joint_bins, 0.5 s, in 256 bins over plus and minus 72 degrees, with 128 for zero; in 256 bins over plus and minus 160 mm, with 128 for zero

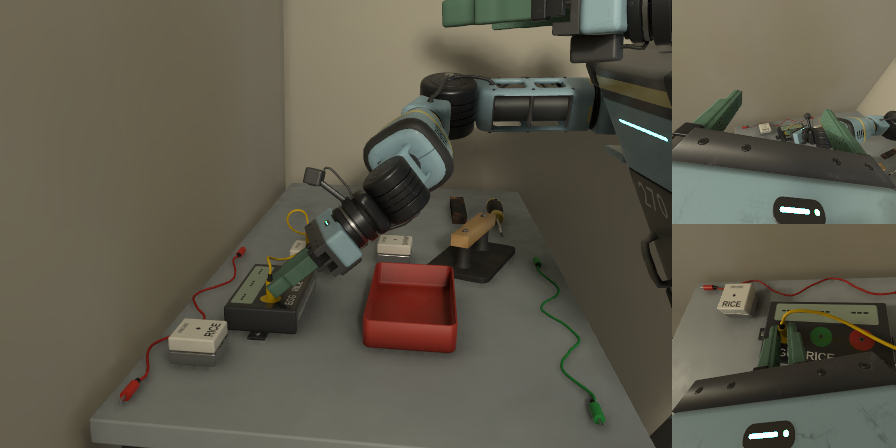R joints 116 6 -106 84 -143 62 87, 643 64 57, 77 17 -62, 22 -98 0, 11. L joints 59 68 19 141 -102 64 30, 419 290 408, 88 -46 -9, -47 -88 -2, 110. Torso joints 419. Base. Camera 505 908 400, 7 -96 -29, -100 -7 1

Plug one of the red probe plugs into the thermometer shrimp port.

130 129 128 133 129 130 130 59 131 130 122 125 129 125 123 255 128 128 128 128
